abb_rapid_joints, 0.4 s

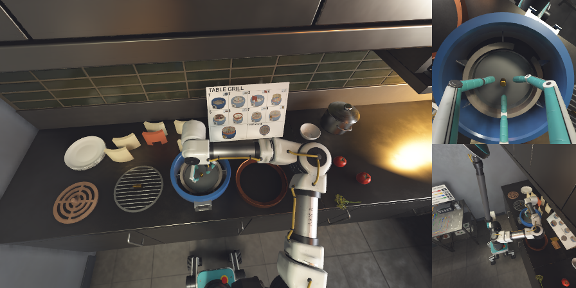R joints 119 22 -92 108 111 -90 -4, 531 26 981, -1 0 -100, 0 100 0, 49, tips 0 -31 199, 27 15 199, -26 15 199. Torso joints 245. Base. Head -6 56. Camera 168 -12 1756, 55 -5 -83, -10 -100 0
MoveAbsJ [119.0,22.2,-91.9,108.0,110.9,-90.2,-4.5], vmax, fine, tool0;
g_MoveTo 49.0;
Set_thumb [0.0,-31.3,199.5];
Set_index [26.9,15.2,199.2];
Set_middle [-26.5,15.2,199.3];
Set_torso [244.7];
Set_base [0.0,0.0,0.0];
Set_head [-5.7,56.1];

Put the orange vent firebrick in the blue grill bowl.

MoveAbsJ [111.0,21.9,-84.6,106.4,106.9,-96.8,-3.8], vmax, fine, tool0;
g_MoveTo 49.6;
Set_thumb [0.0,-32.2,199.2];
Set_index [27.0,15.3,199.1];
Set_middle [-27.1,15.8,199.3];
Set_torso [271.8];
Set_base [-0.1,0.0,0.0];
Set_head [-5.6,56.0];
